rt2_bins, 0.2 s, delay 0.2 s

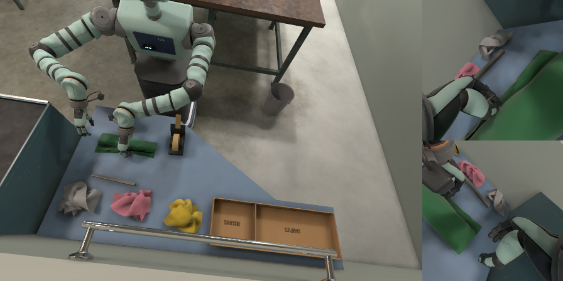R 601 -202 73, 0 0 -100, 100 0 0, 36, tips 12 15 104, 18 64 105, 3 64 105. L 658 -37 13, 0 0 -100, -100 0 0, 0, tips 13 -36 103, 17 -47 105, 3 -47 104. Base. Camera 961 297 875, -44 5 -90, -12 99 11

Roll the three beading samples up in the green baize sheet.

0 128 128 128 128 128 128 141 128 128 128 128 128 128 128 128 128 127 128 138 130 129 128 255 128 128 128 128 128 128 128 128 128 128 128 128
